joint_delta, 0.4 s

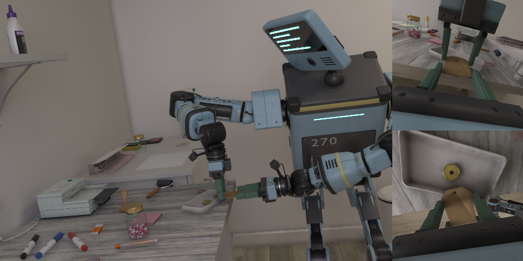R joints 46 106 -19 130 98 -74 -56, 357 -425 37, 0 1 -100, -100 -1 0, 60. L joints 108 -15 -109 81 120 17 138, 355 -362 32, 1 -100 -7, -100 -1 0, 61. Torso joints 281. Camera 1734 -207 494, -97 -19 -16, -17 97 -14

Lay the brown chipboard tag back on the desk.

R502502499498503500497494 L501503499505502502498522
